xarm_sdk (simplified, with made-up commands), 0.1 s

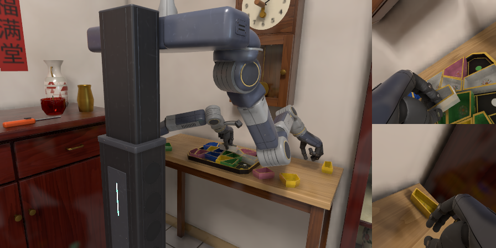R 619 -320 66, 19 4 -98, 41 -91 5, 12, tips 15 33 124, 24 60 125, 6 61 125, -10 40 66, -21 39 60. L 482 18 80, 22 4 -98, -97 -14 -22, 0, tips 15 -39 124, 24 -54 125, 7 -54 125, -11 -43 56, -22 -42 51. Base. Camera -550 -532 452, 77 60 -22, 62 -79 1
right.set_servo_cartesian([618.5, -320.4, 66.4, 177.3, -10.8, 25.0])
right.set_gripper_position(110)
right.move_thumb(14.8, 33.0, 124.4)
right.move_index(23.6, 60.2, 124.9)
right.move_middle(6.3, 60.7, 125.2)
right.move_ring(-9.6, 40.3, 66.2)
right.move_little(-21.0, 38.9, 59.5)
left.set_servo_cartesian([482.3, 17.6, 79.6, -167.3, 0.3, -81.9])
left.set_gripper_position(0)
left.move_thumb(14.9, -39.4, 124.0)
left.move_index(23.9, -53.6, 125.5)
left.move_middle(7.0, -53.5, 125.4)
left.move_ring(-10.6, -43.4, 55.5)
left.move_little(-22.1, -41.6, 50.7)
base.move(0.0, 0.0, 0.0)

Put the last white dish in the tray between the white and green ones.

right.set_servo_cartesian([653.4, -365.8, 65.7, 178.6, -12.5, 18.5])
right.set_gripper_position(111)
right.move_middle(6.3, 60.8, 125.2)
right.move_ring(-9.6, 40.4, 66.2)
right.move_little(-20.7, 38.8, 59.6)
left.set_servo_cartesian([477.1, -33.6, 79.3, -167.4, -0.1, -87.4])
left.set_gripper_position(3)
left.move_thumb(16.9, -53.2, 118.3)
left.move_index(22.2, -47.8, 122.6)
left.move_middle(5.8, -46.9, 122.0)
left.move_ring(-10.3, -42.9, 55.5)
left.move_little(-21.6, -41.5, 50.6)
base.move(0.0, -0.1, 0.0)
